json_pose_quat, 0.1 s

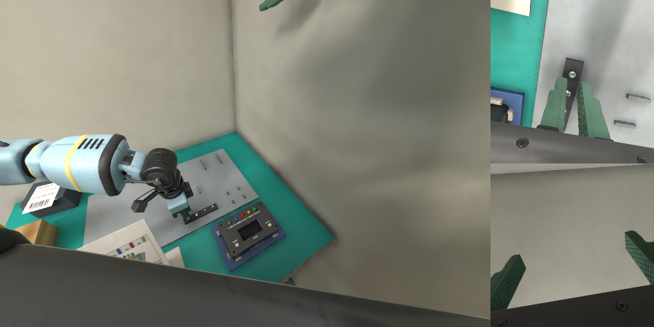R 632 53 1461, 76 56 -33, -17 -33 -93, 110. L 359 242 930, 0 0 -100, 79 61 0, 14. Base. Camera 127 11 1418, 69 9 -71, 14 -99 0
{"right": {"position": [0.632, 0.053, 1.461], "rotation": [0.493, -0.756, 0.307, -0.302], "gripper": 0.110}, "left": {"position": [0.359, 0.242, 0.930], "rotation": [0.000, -0.440, -0.898, 0.000], "gripper": 0.014}, "base": [0.000, 0.000, 0.000]}

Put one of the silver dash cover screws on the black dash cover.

{"right": {"position": [0.632, 0.054, 1.461], "rotation": [0.492, -0.757, 0.307, -0.301]}, "left": {"position": [0.359, 0.242, 0.928]}}
